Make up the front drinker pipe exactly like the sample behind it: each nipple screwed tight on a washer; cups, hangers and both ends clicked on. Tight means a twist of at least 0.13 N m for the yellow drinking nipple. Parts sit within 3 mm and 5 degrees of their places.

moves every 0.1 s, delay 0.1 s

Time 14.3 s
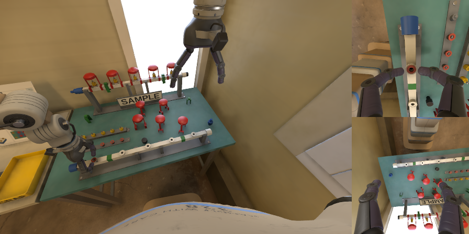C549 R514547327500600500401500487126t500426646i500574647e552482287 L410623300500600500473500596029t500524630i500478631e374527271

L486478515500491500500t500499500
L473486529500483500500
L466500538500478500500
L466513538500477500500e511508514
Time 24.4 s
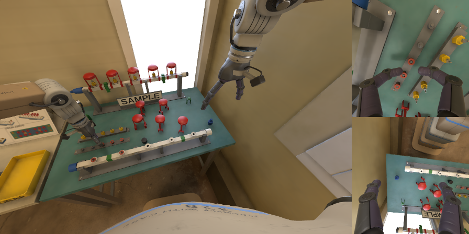C549 R539569329500600500406500465126t500426646i500574647e581487291 L400634328501600500429501570029t500523630i500477631e385537282

L501503499
hold
R501499499
hold
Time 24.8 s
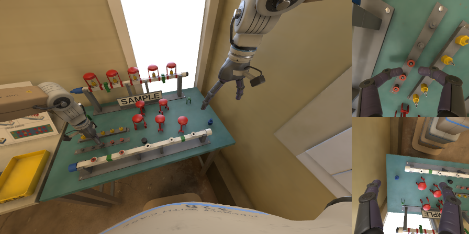C549 R539569329500600500406500465126t500426646i500574647e581487291 L400635328500600500429500570029t500523630i500477631e386538283

hold
hold
hold
R502498497
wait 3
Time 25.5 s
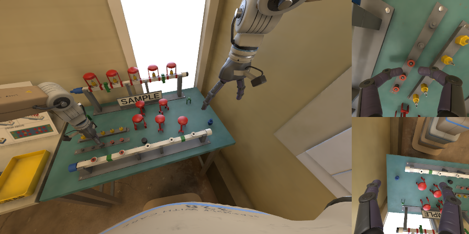C549 R540568329500600500406500465126t500426646i500574647e581487291 L400635328500600500429500570029t500523630i500477631e385537283

L500505498
L500512498
L500515499
L501514499
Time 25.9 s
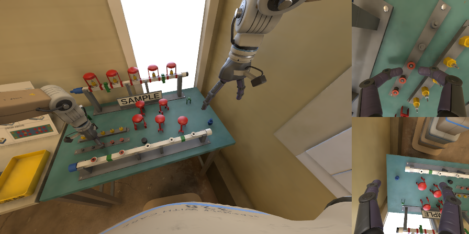C549 R540568329500600500406500465126t500426646i500574647e581487291 L400639328500600500429500570029t500523630i500477631e386539283

L501509499
L501504499
hold
hold
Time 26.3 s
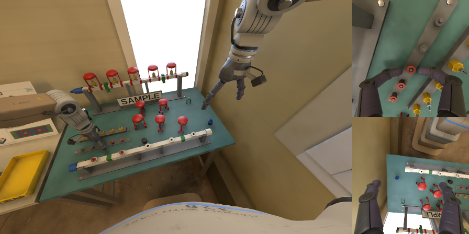C549 R540568329500600500406500465126t500426646i500574647e581487291 L400643328500600500429500570029t500523630i500477631e387542283

hold
Lt500495500i500505500
hold
Li500505500
Lt500497500i500505500
Li500505500
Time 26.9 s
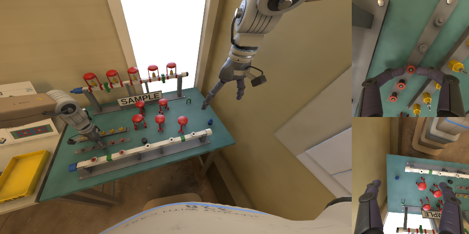C549 R540568329500600500406500465126t500426646i500574647e581487291 L400643328500600500429500570020t500519630i500482631e387542283

Lt500497500i500505500
Lt500497500i500505500
L500497498t500501499i500501499
L501490498t500499498i500504497
